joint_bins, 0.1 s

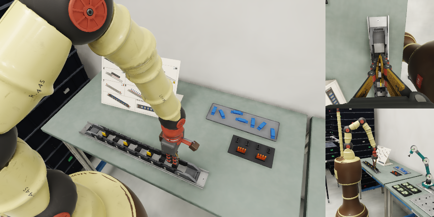R joints 21 2 49 112 2 18 -112, 378 -127 66, -1 1 -100, -100 0 1, 3. Torso joints 313. Base. Camera 37 -313 824, 56 35 -75, 45 -89 -8

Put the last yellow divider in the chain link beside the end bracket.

128 129 128 128 128 127 128 0 128 128 128 128
